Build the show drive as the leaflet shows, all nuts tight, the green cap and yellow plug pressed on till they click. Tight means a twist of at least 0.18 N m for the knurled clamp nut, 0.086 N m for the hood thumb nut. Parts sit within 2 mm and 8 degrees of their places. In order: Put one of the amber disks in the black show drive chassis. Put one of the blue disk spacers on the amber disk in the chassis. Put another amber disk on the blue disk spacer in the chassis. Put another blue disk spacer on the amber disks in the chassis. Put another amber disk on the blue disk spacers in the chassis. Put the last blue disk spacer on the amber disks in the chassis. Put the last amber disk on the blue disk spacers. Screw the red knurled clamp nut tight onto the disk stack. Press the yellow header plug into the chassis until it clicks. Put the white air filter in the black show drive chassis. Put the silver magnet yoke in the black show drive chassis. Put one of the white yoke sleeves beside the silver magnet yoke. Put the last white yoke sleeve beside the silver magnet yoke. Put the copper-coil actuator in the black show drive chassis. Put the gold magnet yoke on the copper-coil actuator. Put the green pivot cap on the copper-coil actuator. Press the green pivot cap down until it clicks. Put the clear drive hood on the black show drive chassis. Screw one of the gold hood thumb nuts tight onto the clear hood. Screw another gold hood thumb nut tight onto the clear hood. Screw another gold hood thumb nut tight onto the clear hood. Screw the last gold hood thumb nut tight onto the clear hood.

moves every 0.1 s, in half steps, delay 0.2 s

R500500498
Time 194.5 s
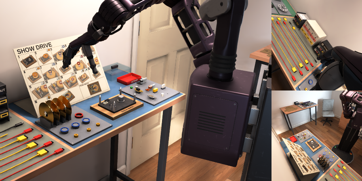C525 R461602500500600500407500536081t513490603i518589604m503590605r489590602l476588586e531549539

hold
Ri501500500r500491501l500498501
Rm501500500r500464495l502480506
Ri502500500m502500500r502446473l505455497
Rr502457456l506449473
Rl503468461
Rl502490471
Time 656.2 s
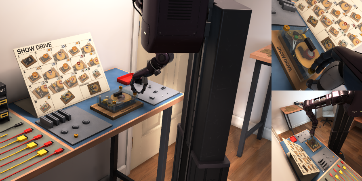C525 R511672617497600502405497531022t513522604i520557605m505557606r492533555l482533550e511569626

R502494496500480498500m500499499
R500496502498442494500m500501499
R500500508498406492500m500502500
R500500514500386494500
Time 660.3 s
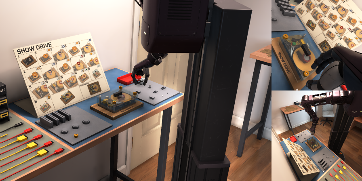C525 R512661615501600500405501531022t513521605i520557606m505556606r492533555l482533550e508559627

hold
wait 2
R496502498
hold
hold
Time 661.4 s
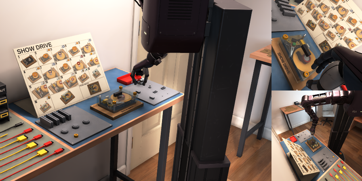C525 R510661615501600500405501530023t513522605i520557605m505557605r492533555l482533550e506559627

B499500559
B499500568
B499500573
B500500573
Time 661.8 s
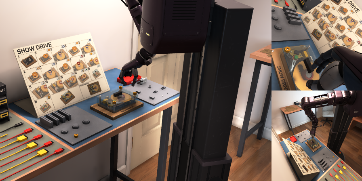C525 R494661609501600500401501514023t513522605i520557605m505557605r492533555l482533550e489559621

B500500566
B500500557
B499500545
B499500531
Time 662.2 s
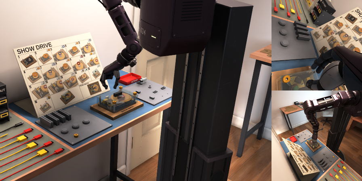C525 R478661600501600500400501496023t513522605i520557605m505557605r492533555l482533550e473559612

B500500514
hold
hold
hold
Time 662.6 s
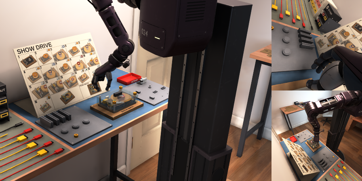C525 R472661595501600500401501489023t513522605i520557605m505557605r492533555l482533550e463559605

hold
R490504474500472500500
R480510452500444500500
R474512440500426500500
R472514436500422500500
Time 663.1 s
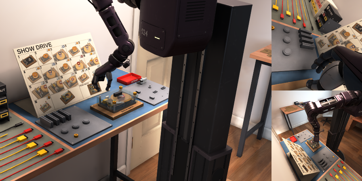C525 R472662594501600500401501483023t513522605i520557605m505557605r492533555l482533550e463559605

R474514434500420500500
R474514434498420500500
R474512434498420500500
R474512434498422500500
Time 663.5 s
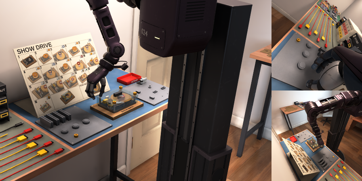C525 R466665582501600501424501435023t513522605i520557605m505557605r492533555l482533550e462558604

R476512438500428500500
R478512444500432498500
R480510450500438498500
R482510456500444500500
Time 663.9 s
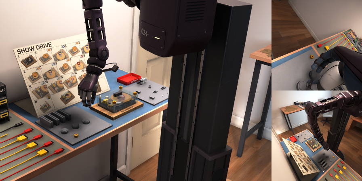C525 R460668568500600500474500404023t513522605i520557605m505557605r492533555l482533550e460559603

R486508458500450502500
R488508458500450500500
R486508456500446500500
R484510454500442498500
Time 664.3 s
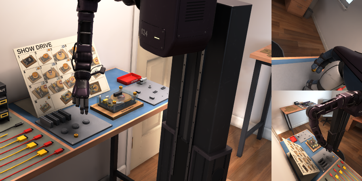C525 R457670560500600500508500400023t513522605i520557605m505557605r492533555l482533550e458562601

R480512450500436498500
R476514444500428500500
R478518448502434502500e460540448
R484526460502452502500
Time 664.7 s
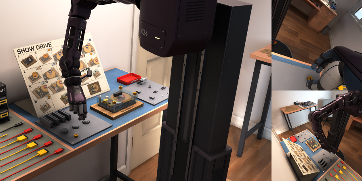C525 R453672550500600499551499414023t513522605i520557605m505557605r492533555l482533550e452571594

R490522478502474500500
R498512492
hold
hold
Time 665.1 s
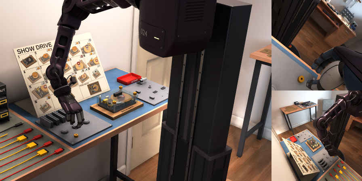C525 R449676543500600500574500433023t513522605i520557605m505557605r492533555l482533550e447576587

R502500498
R502504498
R504522500
R506536504
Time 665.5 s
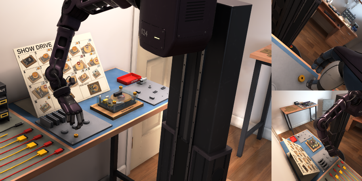C525 R450676543500600500574500433023t513522605i520557605m505557605r492533555l482533550e447576587

R506538504
R506532502
R504528500
R502522500
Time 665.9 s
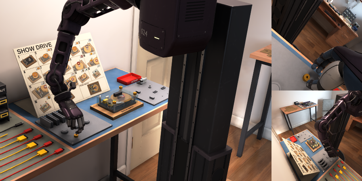C525 R450682544500600500574500433023t513522605i520557605m505557605r492533555l482533550e448581585

R502514500
hold
R500500498
hold
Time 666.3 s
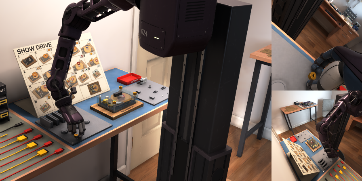C525 R451687544500600500574500433023t513522605i520557605m505557605r492533555l482533550e449585583

Rt500502500i500498500m500499500
Rt500506500i500494500m500496500
Rt500506500
Rt500506500i500494500m500495500
Rt500506500i500494500m500495500
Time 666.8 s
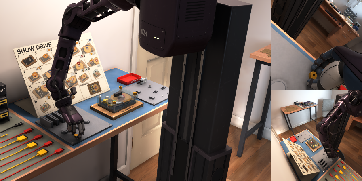C525 R451687544500600500574500433015t513526605i520552606m505554605r492533555l482533550e448585583

Rt500501499i500497499m500495500
Rt500503499m500499500
R500500498t500508498i499496499m500499499
Rt501514496i499495499m500497498r500500498l500500498
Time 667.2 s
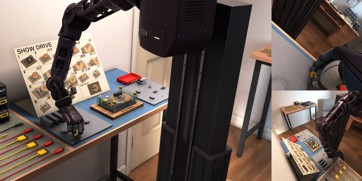C525 R451687544500600500574500433011t513526605i520550606m505550606r492533555l482533550e448585583

Rt501516495i498493498m500495497
Rt502514495i498492497r500500497
Rl501500498
Rt502513496m500494498r500500498
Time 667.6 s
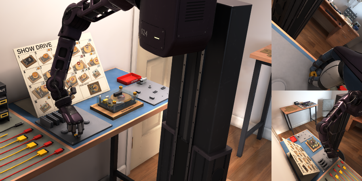C525 R451687544500600500574500433008t512529605i520550606m505551605r492533553l482533548e448585583

Rr500500498l500500498
hold
Rr500500498l500500498
hold
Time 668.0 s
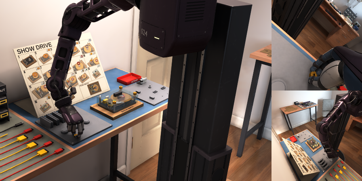C525 R451687544500600500574500433008t513529605i520549606m505551605r492533551l483533546e448585583

Rr500501498l500501498
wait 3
Rr499501499l500501499
R502498498
hold
hold
R502496500
R502484500r500501499
R502472504500494500500
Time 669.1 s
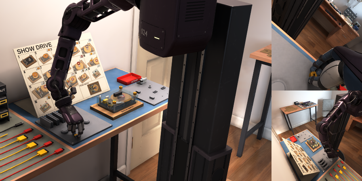C525 R451687544500600500574500433008t513529605i520549606m505551605r491535548l482535543e448585583

R510464530500472500500
R520464562500448500500
R526470588500432500500
R528476596500424500500
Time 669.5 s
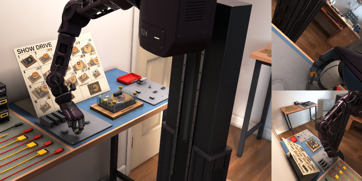C525 R451682547500600500579500438008t513529605i520549606m505551605r491536547l482535543e448581585

R530478600500420500500
R528478598502420500500
R530478600502420500500
R528480598502420500500
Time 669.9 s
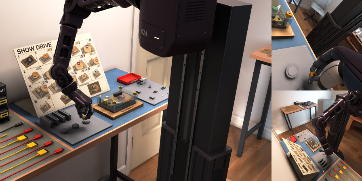C525 R457677566499600499599501485008t513529605i520549606m505551605r492536547l482535543e449574590

R530480600502418500500
R530478600502420500500
R528478598502420500500
R526480592502424500500
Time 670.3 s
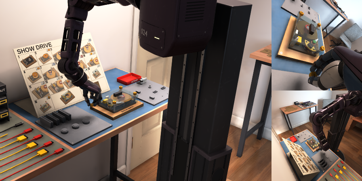C525 R462673586499600499592501540008t513529605i520549606m505551605r491536547l482535543e452568595

R520492570502442500500
R514502546500460500500
R506506522500480500500
hold
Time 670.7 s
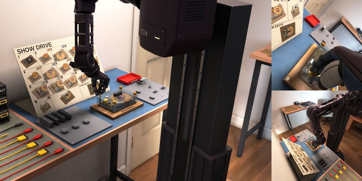C525 R468670605500600500561500579008t513529605i520549606m505551605r491536547l482535543e456562600

hold
hold
hold
hold
hold
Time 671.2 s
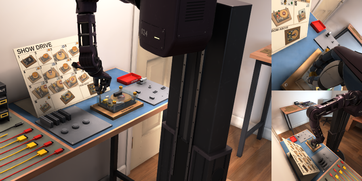C525 R468671608500600499553501585008t513529605i520549606m505551605r491536547l482535543e456562600

hold
R500506496
R498512496500500498500
R500516496
R500512498
R502508498
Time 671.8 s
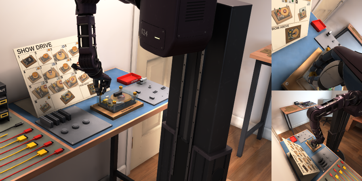C525 R468672607501600499553500585008t513529605i520549606m505551605r491536547l482535543e456564599

hold
hold
R500500498500518500500t502513496i499493498
R500500498500540500500
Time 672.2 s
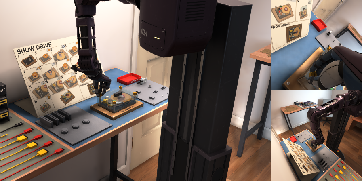C525 R468674607501600500553500585008t513529605i520549606m505550605r491536547l482535543e456565599

R502502498500576500500t502512496i499494498
R502502500500606500500t502511497m500495498
R502500500500626500500m500496498
R502500498500630500500i499495498
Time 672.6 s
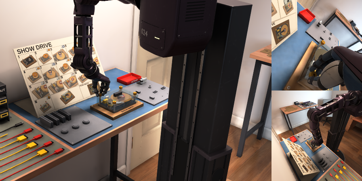C525 R468674607501600500580500560008t513528605i521549606m505550605r491536547l482535543e456565599

R502500498500630502500i499496499
R502502498500630502500
R502500496500630502500
R502500496500628502500
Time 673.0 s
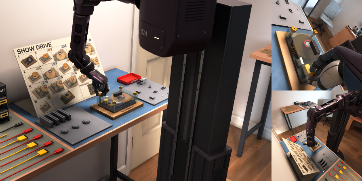C525 R468674608500600500597500476009t513528605i521548605m505550605r491536547l482535543e457565600

R502500496500628502500
R502500496498630502500e524522508
R500500496498628502500
R500500496500630502500
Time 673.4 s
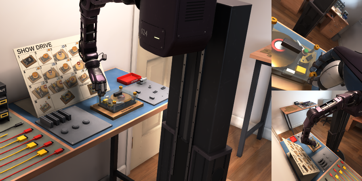C525 R469674608500600500543500410009t513528605i520548605m505550604r491536547l482535543e461569601

R500500496500628500500
R500500496500630500500
R500500496500630502500
R500500496500630502500
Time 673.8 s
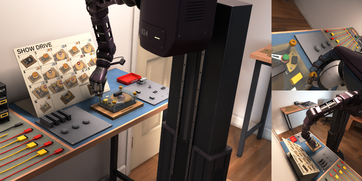C525 R469674608500600500457500410009t513528605i520548606m505550605r491536547l482535543e465570604

R500500496500628500500
R498500496500630500500
R498500496500628500500
R500500496500620500500
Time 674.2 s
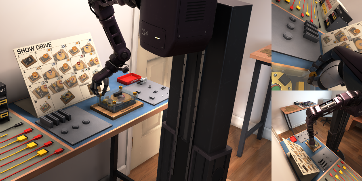C525 R469674607500600500401500489009t513528605i521548606m505550605r491536547l482535543e467569605

R500500496502578500500
R500500496502532500500
hold
hold
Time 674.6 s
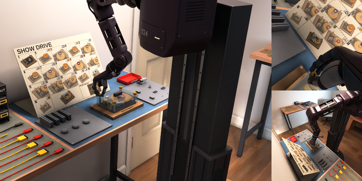C525 R469674607500600501410500544009t513529605i521549606m505551605r491536547l482535543e467569605

Rt501508498i499497499m500496499
R500500498500496500500t500503500i500499500m500499500
R500500498500482500500t500499500i500501500m500501500
R500500498500462500500t500497500i500503500m500503500
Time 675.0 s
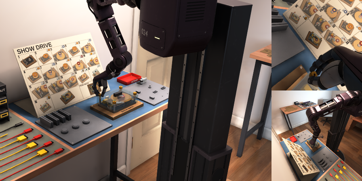C525 R469674607500600501410500544009t513528605i521549606m505551605r491536547l482535543e467569605

R498500498500426500500t500495500i500505500m500505500
R498500498500394500500t500494499i499507499m500507500r500500503l500500502
R498498498500376500500t500496499i499505499m500503500r500499503l500499503
R500498498500372500500t500499499i499502500m500499500r500498506l500498505e496504496
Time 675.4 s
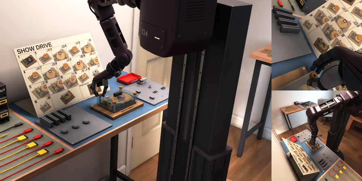C525 R468674607500600501400500509017t513524605i521553606m505555605r492536547l482535543e467569605

R500498496502372500500m500498500r500500503l500499502
R500498494500374498500r500500503l500500501
R502498496500374498500r500500502l501500501
R502498498500372498500
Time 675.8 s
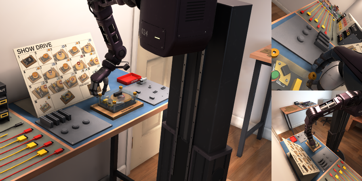C525 R468674607499600501430500428021t513522604i520556606m505556605r492535552l481533547e467570605

R502500496500374500500r500500502
R502498498502374498500l500500501
R502498496502372498500r500500501l500500501
R500498496500372498500l500500501
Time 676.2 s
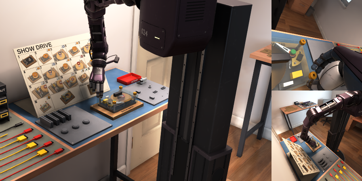C525 R468674608499600500511500401021t513522604i520556606m505556605r492534554l482533548e464570603

R500498496500372498500l500500501
R502498496500372498500l500500501
R502498496500372498500
R500498496500374498500
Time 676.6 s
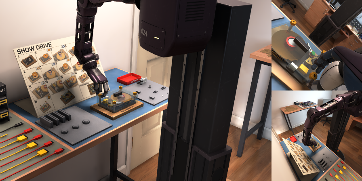C525 R469674608499600500590500457021t513522604i520556606m505556605r492534555l482533549e458566600

R500500494500372498500
R500500494500370500500
R500500494500370500500e490502492
R500498494500380500500
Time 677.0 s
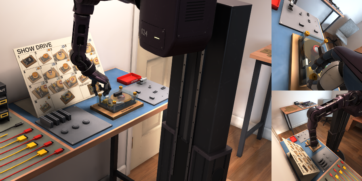C525 R469674608500600499595500532021t513522604i520556606m505556605r492534555l482533550e456565600

R498500490500424500500
R500500492500468500500
hold
hold
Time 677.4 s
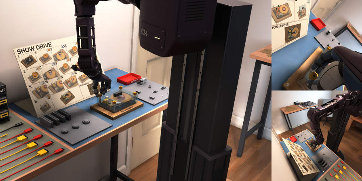C525 R468674608500600500554500584021t513522604i520556606m505556605r492534555l482533550e455565599

R502498498
hold
R504498498
R504498500
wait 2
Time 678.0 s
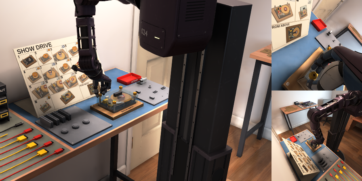C525 R468674608500600499554500584021t513522604i520556606m505556605r492534555l482533550e455565599

hold
R500498496t500505500i500494500m500495500
R498498496
Ri500493499m500495500
Rt500499500i500493500m500495500
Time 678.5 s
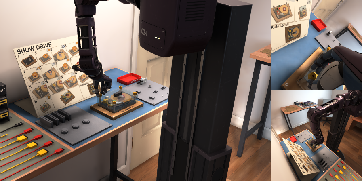C525 R469674608500600499554500584019t513523604i520555606m505555605r492534555l482533550e455565599

Ri500494500m500495500
R502500498500504500500i500500499m500495500
R500500496500518500500t501506499i499497498m500499499
R500500496500538500500t501511498i499496498m500498498r500500498l500500498
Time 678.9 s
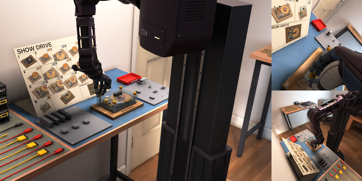C525 R468673608500600500554500584012t512524605i520548606m506549606r492534555l482533550e455565599

R500498496502572500500t501509498i499496499m500499498l501500498
R502498498502606500500t501505499r500500498
R502498498500624500500t501506499r500500498l500500498
R502498498500628502500t502507498m499497499r500500498l500500498
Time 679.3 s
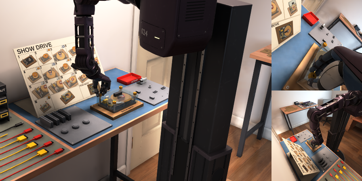C525 R468673608500600500580500560010t512526605i520548606m506549605r492534553l482533548e455564599

R502500496500628502500t502508498r500500498
R502500496500628500500r500500498l500501498
R500498496498628500500t503508498r500500498
R500498496498626502500
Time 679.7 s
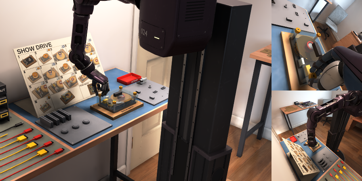C525 R469674608500600500599500486010t511525605i520547605m505549605r492534551l482533546e456565599

R500498496500628502500r500501498l500501499
R500498496500628500500
R500498496500628500500
R500498496500628502500
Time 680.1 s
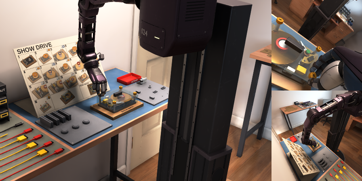C525 R469674608500600500543500410010t512526604i520548606m505549605r492535549l482535544e462569602

R500498496500628502500
R500498498500628502500
R500500498500628500500e508502504
R500498498500628500500
